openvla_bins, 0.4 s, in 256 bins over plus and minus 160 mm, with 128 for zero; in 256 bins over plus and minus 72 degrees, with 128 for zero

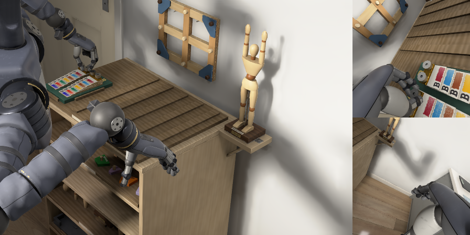R -72 135 1395, -3 85 53, 84 -26 48, 96, tips 15 -12 123, 21 106 124, 4 106 125, -13 107 122, -28 104 102. L -346 -195 2256, -4 85 53, -100 2 -9, 9, tips 24 -34 124, 27 -61 126, 7 -56 124, -10 -43 56, -22 -42 51. Base. Camera 1109, 4 -85 -53

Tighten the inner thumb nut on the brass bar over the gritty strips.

128 128 128 128 128 128 255 128 128 128 128 128 128 128 128 128 128 128 128 128 128 128 128 128 128 128 129 129 0 128 128 128 128 129 128 128 128 128 128 128 128 128 128 128 128 128 128
